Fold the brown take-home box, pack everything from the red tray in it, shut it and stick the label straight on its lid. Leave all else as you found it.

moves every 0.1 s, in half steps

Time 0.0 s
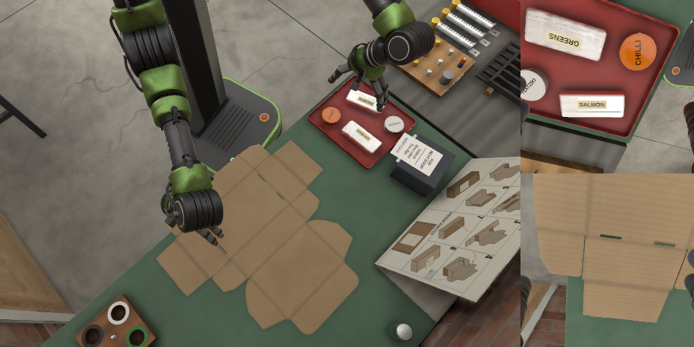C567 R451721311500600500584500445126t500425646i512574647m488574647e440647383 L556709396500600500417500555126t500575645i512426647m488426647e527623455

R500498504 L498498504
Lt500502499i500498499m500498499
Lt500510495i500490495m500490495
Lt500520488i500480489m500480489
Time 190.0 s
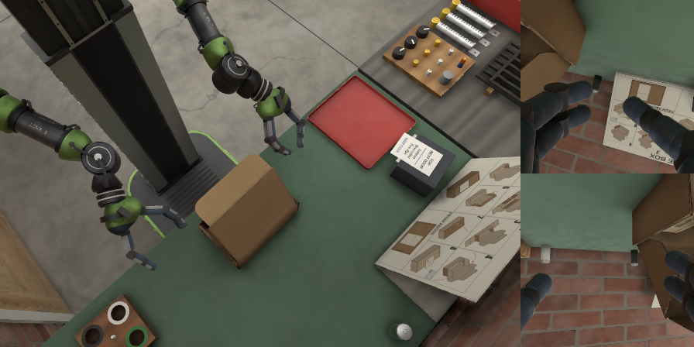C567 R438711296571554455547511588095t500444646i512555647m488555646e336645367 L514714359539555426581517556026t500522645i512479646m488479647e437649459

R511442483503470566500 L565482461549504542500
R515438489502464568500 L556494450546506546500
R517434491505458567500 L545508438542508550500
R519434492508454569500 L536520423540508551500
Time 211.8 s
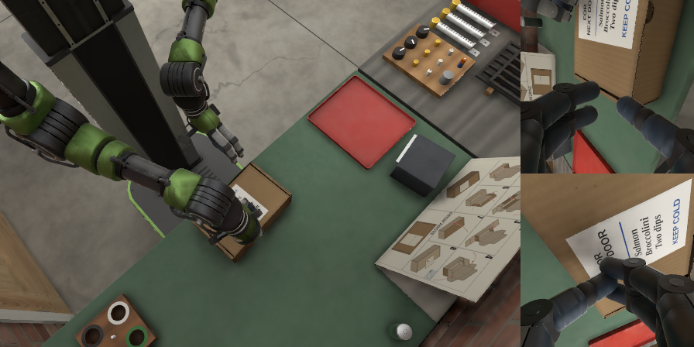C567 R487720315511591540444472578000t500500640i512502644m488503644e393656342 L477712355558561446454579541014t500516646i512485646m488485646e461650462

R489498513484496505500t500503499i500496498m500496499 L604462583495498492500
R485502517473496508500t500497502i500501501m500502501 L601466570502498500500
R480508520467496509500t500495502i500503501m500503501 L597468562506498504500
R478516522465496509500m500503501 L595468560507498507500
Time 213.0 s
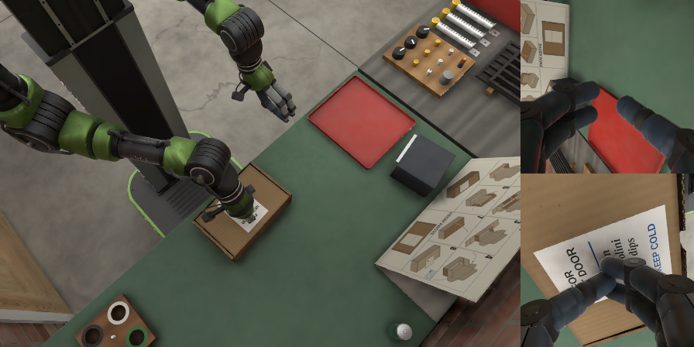C567 R481722321503599516442489580000t500500640i512502645m488503645e385657347 L508702375556564448452577543014t500516646i512485646m488485646e425645459

R474514522t500506497i500493497m500493497
R483518515t500499501i500499500m500499500
R491512507t500494503i500503502m500503502
R496498506i500503501m500503501
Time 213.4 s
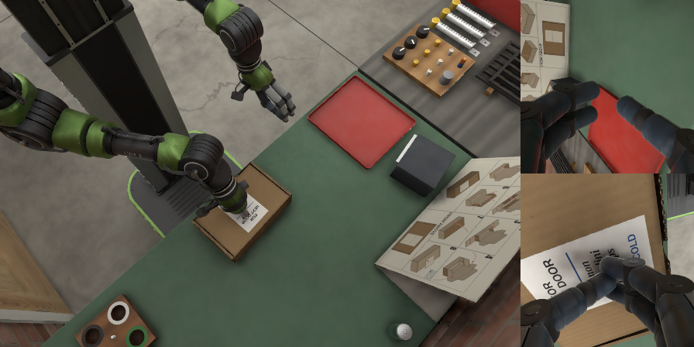C567 R478724324503599516442489580000t500498641i512503646m488503646e382658348 L508702375557564448452577543014t500516646i512485646m488485646e425645459

R491486509
R481480516 L498500502
R474488522t500497501
R472502524
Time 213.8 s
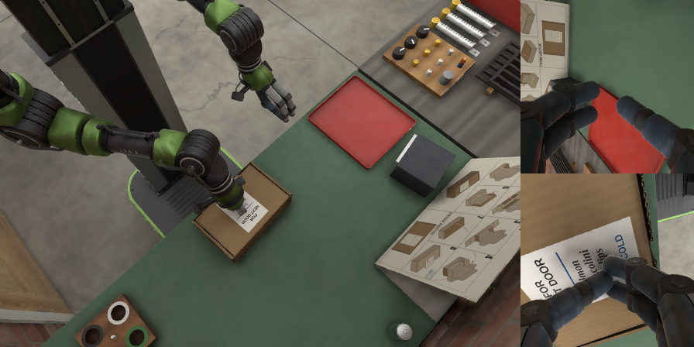C567 R475722326503599516442489580000t500496642i512505646m488505646e379658348 L508702375557564448452577543014t500516646i512485646m488485646e425645459

R476514520
R485518513t500503499i500497499m500496499
R493512507t500514493i500489494m500488494
R496498504t500522487i500482490m500482490
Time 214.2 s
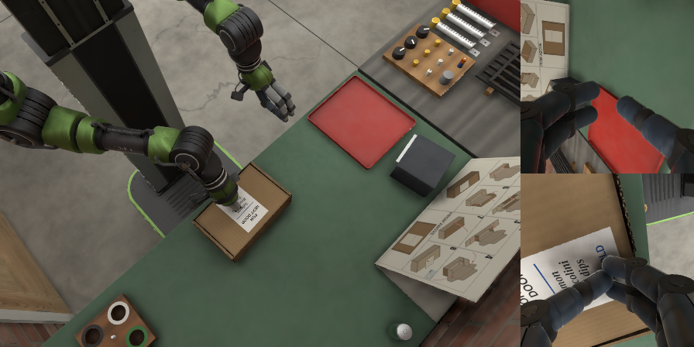C567 R472724329503599516442489580000t500497642i512504646m488504646e376658349 L507702376557564448452577543014t500516646i512485646m488485646e425645459

R496484504t500516491i500487493m500487493
R496476504t500507496i500493497m500493497
R496476502t500499501i500499500m500499500
R498484502t500494503i500503502m500503502
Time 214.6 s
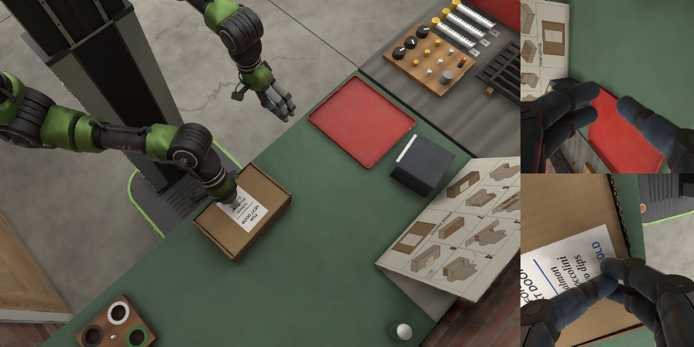C567 R472721329503599516442489580000t500499640i512503645m488503645e375658349 L508702376557564448452577543014t500516646i512485646m488485646e425645459

Ri500503501
Rm500502501
Rt500497501
hold
Rm500501500
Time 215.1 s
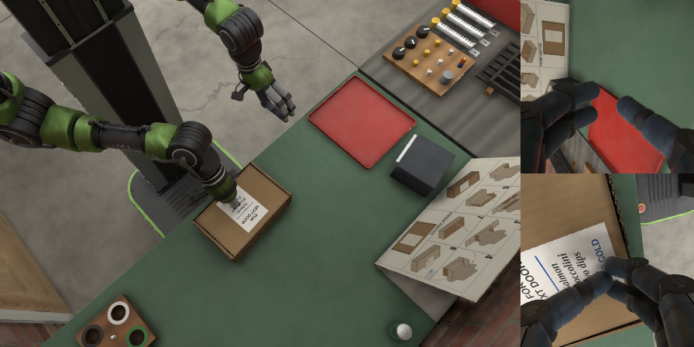C567 R472720329503599516442488580000t500495642i512506646m488505647e375658349 L508702376557564448452577543014t500516646i512485646m488485646e425645459

hold
Rt500503499i500496499m500497499
Rt500513493i500489495m500489494
Rt500521487i500482491m500482490
Rt500515491i500487493m500487493 L498498502
Rt500506497i500493497m500493497
Rt500499501i500499500m500499500
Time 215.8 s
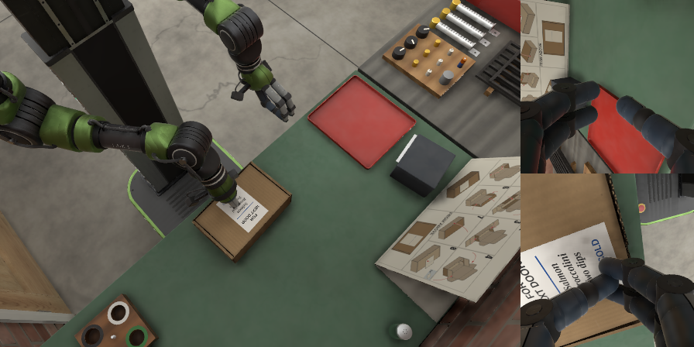C567 R472720329503599516442488580000t500500640i512502645m488502645e375658349 L507702376557564448452577543014t500516646i512485646m488485646e425645459

Rt500494503i500504502m500504502
hold
hold
R493486491t500494502i500504501m500504501 Lt500509500i500491500m500491500
R486472481t500483503i500514502m500514502 Lt500517500i500483500m500483500
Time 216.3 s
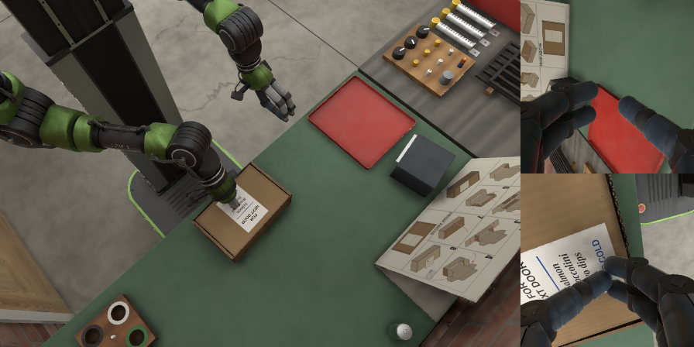C567 R472719329503599516442488580000t500493643i512507647m488507647e375658349 L507702376557564448452577543022t500520646i512482646m488481646e425645459

R471452460498502498500t500472502i500523501m500523501 Lt500516500i500483500m500483500
R457440440496504496500t500473501i500525500m500526500
R440440419491506493500i500518499m500518499 Lm500495500
R428448404489508489500t500492500
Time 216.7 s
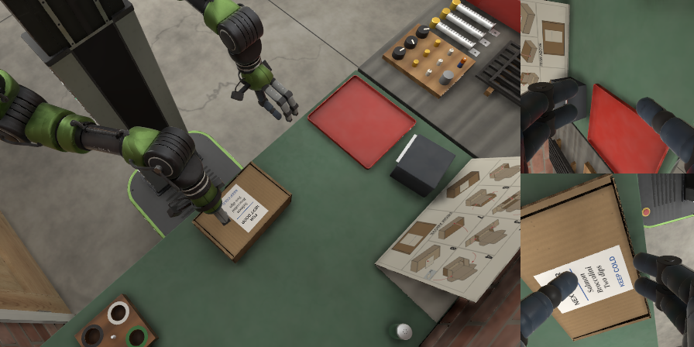C567 R465710318506599514443492582049t500465645i512531647m488532647e370657351 L507702376557564448452577543049t500534646i512467647m488467646e425645459

R418458397485510487500t500498500
R415464393485512485500
R415466393483514485500
R418468397485512485500t500501501
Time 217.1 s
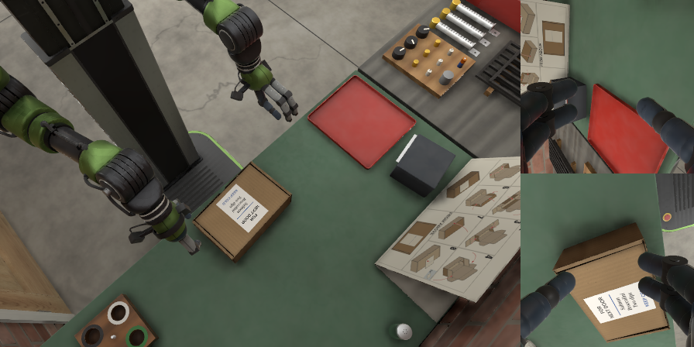C567 R451704300516599505449504586052t500464645i512534647m488534647e362656358 L507702376557564448452577543049t500534646i512467647m488467646e425645459

R431474414487510487500i500499500
R447482433489508489500m500499500
R467488459493506493500t500501500
R484494479
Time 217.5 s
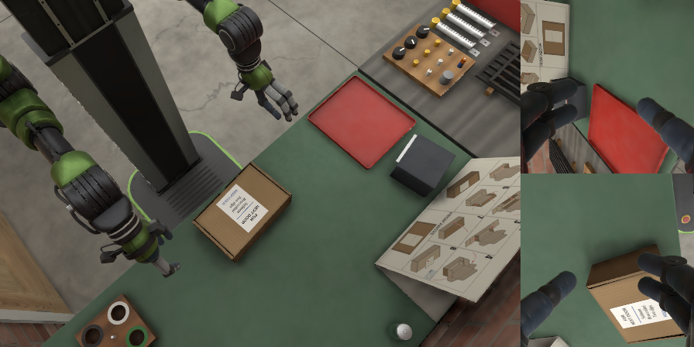C567 R443701289522598500453511588051t500465645i512533647m488533647e361655365 L507702376557564448452577543049t500534646i512467647m488467646e425645459

hold
hold
hold
hold
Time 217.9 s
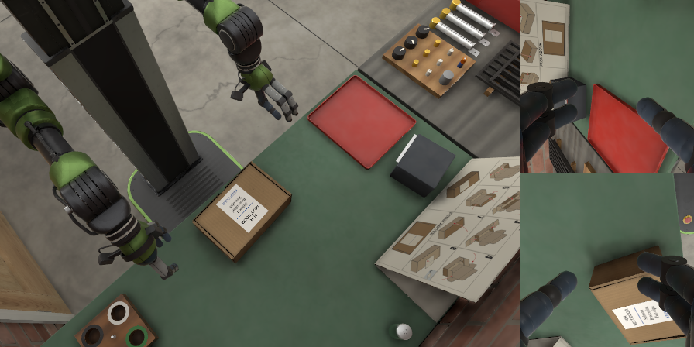C567 R443701288522598499453511588050t500466645i512533647m488533647e361655365 L507702376557564448452577543049t500534646i512467647m488467646e425645459

hold
hold
hold
hold
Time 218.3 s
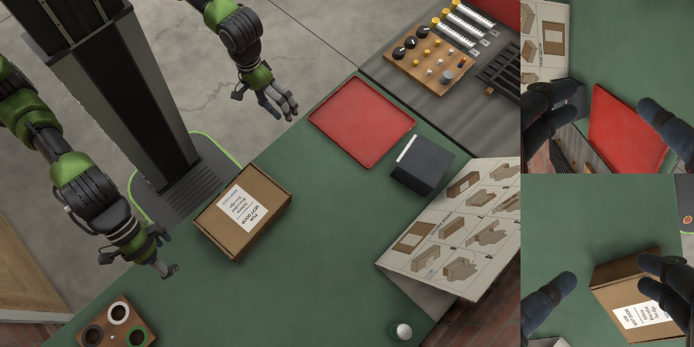C567 R443701288522598499453511588050t500466645i512533647m488533647e361655365 L507702376557564448452577543049t500534646i512467647m488467646e425645459

done
